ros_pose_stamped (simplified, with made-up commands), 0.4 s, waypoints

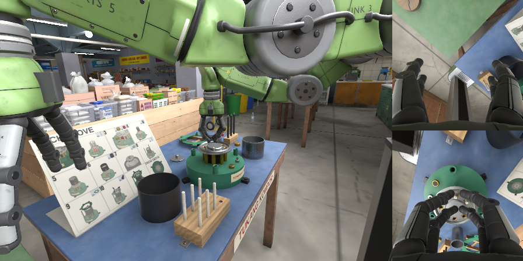R 437 -96 947, -1 1 -100, 90 43 0, 9, tips 18 -13 146, 18 12 146, -18 10 147, -18 -6 147. L 383 471 1060, 0 0 -100, 64 -77 0, 126, tips 18 74 147, 18 -74 147, -18 -74 147, -18 74 147. Base. Camera 111 544 1186, 51 -82 -28, -85 -52 -4
right_pose: {position: {x: 0.4368, y: -0.0955, z: 0.9466}, orientation: {x: -0.534, y: -0.846, z: -0.001, w: 0.004}}
right_gripper: {position: 0.0085}
right_thumb: {thumb_x: 0.0185, thumb_y: -0.0128, thumb_z: 0.1465}
right_index: {index_x: 0.0184, index_y: 0.0117, index_z: 0.1461}
right_middle: {middle_x: -0.0184, middle_y: 0.0095, middle_z: 0.1466}
right_ring: {ring_x: -0.0184, ring_y: -0.0065, ring_z: 0.1467}
left_pose: {position: {x: 0.3830, y: 0.4711, z: 1.0596}, orientation: {x: 0.940, y: 0.341, z: 0.001, w: 0.001}}
left_gripper: {position: 0.1261}
left_thumb: {thumb_x: 0.0184, thumb_y: 0.0740, thumb_z: 0.1466}
left_index: {index_x: 0.0184, index_y: -0.0741, index_z: 0.1465}
left_middle: {middle_x: -0.0184, middle_y: -0.0741, middle_z: 0.1465}
left_ring: {ring_x: -0.0184, ring_y: 0.0741, ring_z: 0.1465}
base: {forward: 0.0000, left: 0.0000, turn_left: 0.000}

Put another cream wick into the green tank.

right_pose: {position: {x: 0.4007, y: 0.0468, z: 0.9421}, orientation: {x: -0.491, y: -0.871, z: -0.001, w: 0.003}}
right_gripper: {position: 0.0179}
right_thumb: {thumb_x: 0.0185, thumb_y: -0.0168, thumb_z: 0.1465}
right_index: {index_x: 0.0184, index_y: 0.0172, index_z: 0.1461}
right_middle: {middle_x: -0.0184, middle_y: 0.0162, middle_z: 0.1467}
right_ring: {ring_x: -0.0184, ring_y: -0.0165, ring_z: 0.1467}
left_pose: {position: {x: 0.3830, y: 0.4718, z: 1.0593}, orientation: {x: 0.940, y: 0.341, z: 0.001, w: 0.001}}
base: {forward: 0.0001, left: 0.0001, turn_left: 0.000}
